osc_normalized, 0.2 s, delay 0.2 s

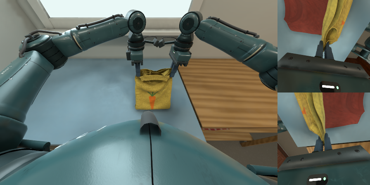R 481 -128 166, -11 5 -99, 99 11 -11, 6. L 467 41 168, -11 -6 -99, -99 -10 11, 7. Base. Head 5 52. Camera 104 7 476, 61 5 -79, 9 -100 0

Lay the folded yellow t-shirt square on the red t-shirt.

[0.084, 0.007, -0.070, -0.001, 0.013, 0.001, 0.91, 0.084, 0.001, -0.072, -0.004, 0.013, -0.001, 0.90, 0.000, 0.000, 0.000, 0.000, 0.000]
